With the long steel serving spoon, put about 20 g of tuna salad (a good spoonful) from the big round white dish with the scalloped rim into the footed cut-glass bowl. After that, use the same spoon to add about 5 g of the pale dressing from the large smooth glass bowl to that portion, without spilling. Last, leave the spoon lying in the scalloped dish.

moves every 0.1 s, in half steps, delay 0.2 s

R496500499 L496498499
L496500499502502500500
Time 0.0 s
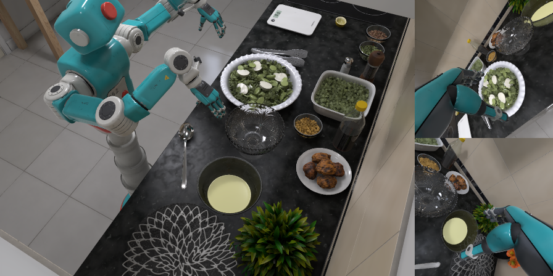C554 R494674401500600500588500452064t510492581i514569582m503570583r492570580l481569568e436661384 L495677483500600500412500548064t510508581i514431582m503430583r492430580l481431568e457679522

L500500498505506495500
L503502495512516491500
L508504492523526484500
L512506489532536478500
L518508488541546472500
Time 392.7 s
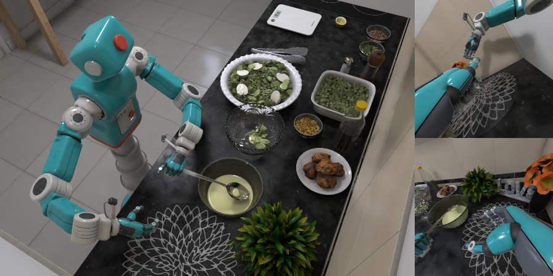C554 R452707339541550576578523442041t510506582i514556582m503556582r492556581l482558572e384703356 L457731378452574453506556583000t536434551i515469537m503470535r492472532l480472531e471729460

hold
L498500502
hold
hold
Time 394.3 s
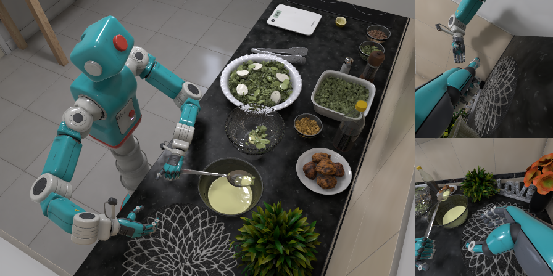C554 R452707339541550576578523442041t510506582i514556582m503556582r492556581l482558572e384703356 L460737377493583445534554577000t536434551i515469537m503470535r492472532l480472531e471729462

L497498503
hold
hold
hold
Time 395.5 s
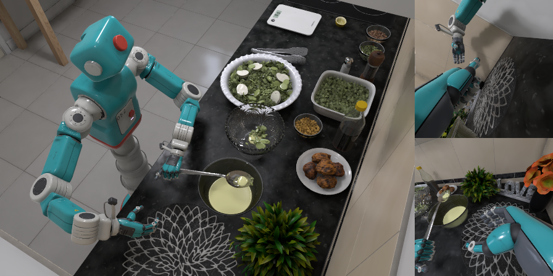C554 R452707339541550576578523442041t510506582i514556582m503556582r492556581l482558572e384703356 L459738377492584446534554577000t536434551i515469537m503470535r492472532l480472531e471729462

hold
hold
hold
hold
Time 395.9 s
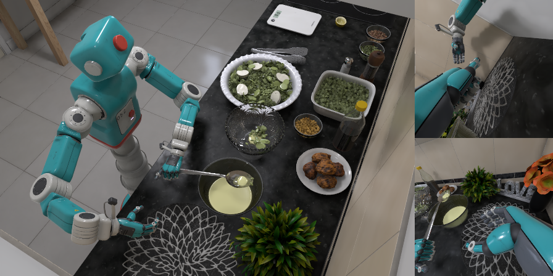C554 R452707339541550576578523442041t510506582i514556582m503556582r492556581l482558572e384703356 L459738377492584446534554577000t536434551i515469537m503470535r492472532l480472531e471729462

hold
hold
hold
hold
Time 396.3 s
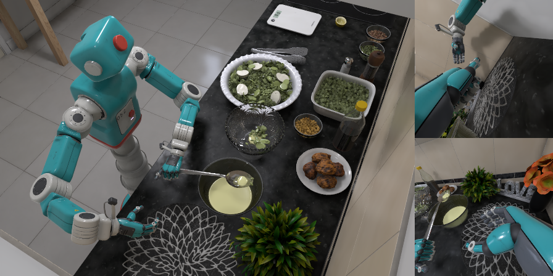C554 R452707339541550576578523442041t510506582i514556582m503556582r492556581l482558572e384703356 L459738377492584446534554577000t536434551i515469537m503470535r492472532l480472531e471729462

hold
hold
hold
hold
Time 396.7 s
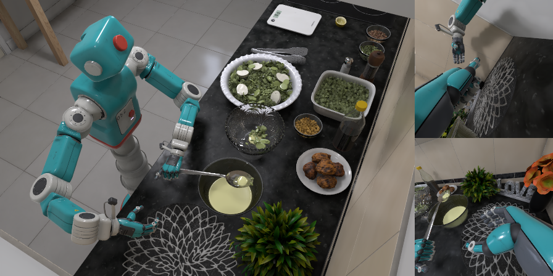C554 R452707339541550576578523442041t510506582i514556582m503556582r492556581l482558572e384703356 L459738377492584446534554577000t536434551i515469537m503470535r492472532l480472531e471729462

hold
hold
hold
hold
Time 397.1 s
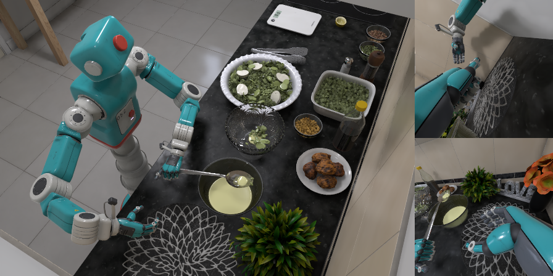C554 R452707339541550576578523442041t510506582i514556582m503556582r492556581l482558572e384703356 L459738377492584446534554577000t536434551i515469537m503470535r492472532l480472531e471729462

hold
hold
hold
hold
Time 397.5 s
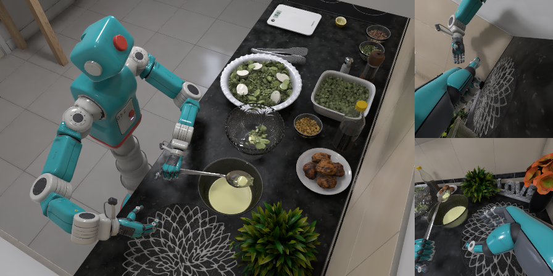C554 R452707339541550576578523442041t510506582i514556582m503556582r492556581l482558572e384703356 L459738377492584446534554577000t536434551i515469537m503470535r492472532l480472531e471729462

hold
hold
hold
hold
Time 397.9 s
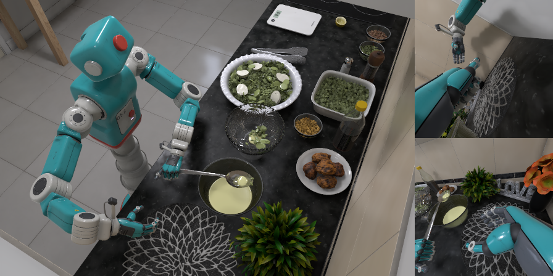C554 R452707339541550576578523442041t510506582i514556582m503556582r492556581l482558572e384703356 L459738377492584446534554577000t536434551i515469537m503470535r492472532l480472531e471729462

hold
hold
hold
hold
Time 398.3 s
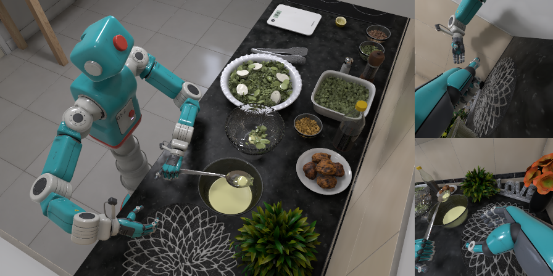C554 R452707339541550576578523442041t510506582i514556582m503556582r492556581l482558572e384703356 L459738377492584446534554577000t536434551i515469537m503470535r492472532l480472531e471729462

hold
hold
hold
hold
